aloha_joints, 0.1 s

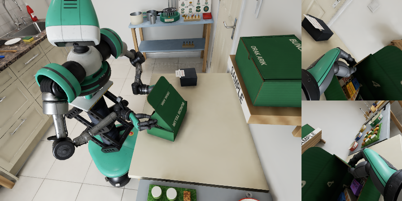R joints 21 38 -61 126 119 78 -6, 481 -93 123, 90 44 -2, 44 -90 0, 4, tips 14 39 124, 22 58 127, 6 58 125, -10 43 55, -22 42 50. L joints 23 46 -62 128 123 77 -3, 485 117 119, 89 -46 -4, -46 -89 -1, 2, tips 16 -38 124, 25 -55 126, 8 -56 127, -10 -43 56, -22 -42 51. Torso joints 193. Base. Camera 757 -576 784, -36 63 -69, 91 40 -11
[0.408, 0.802, -1.079, 2.238, 2.152, 1.352, -0.051, 0.02, 0.016, -0.038, 0.124, 0.025, -0.055, 0.126, 0.008, -0.056, 0.127, -0.010, -0.043, 0.056, -0.022, -0.042, 0.051, 0.361, 0.668, -1.056, 2.201, 2.070, 1.368, -0.109, 0.04, 0.014, 0.039, 0.124, 0.022, 0.058, 0.127, 0.006, 0.058, 0.125, -0.010, 0.043, 0.055, -0.022, 0.042, 0.050, 0.193, 0.000, 0.000, 0.000]

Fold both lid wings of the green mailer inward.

[0.413, 0.807, -1.082, 2.242, 2.159, 1.330, -0.051, 0.00, 0.017, -0.038, 0.124, 0.024, -0.055, 0.126, 0.009, -0.056, 0.127, -0.010, -0.043, 0.056, -0.021, -0.041, 0.052, 0.364, 0.676, -1.059, 2.207, 2.087, 1.346, -0.114, 0.00, 0.019, 0.055, 0.118, 0.020, 0.039, 0.120, 0.006, 0.049, 0.121, -0.010, 0.043, 0.055, -0.022, 0.042, 0.051, 0.192, 0.000, 0.000, 0.000]
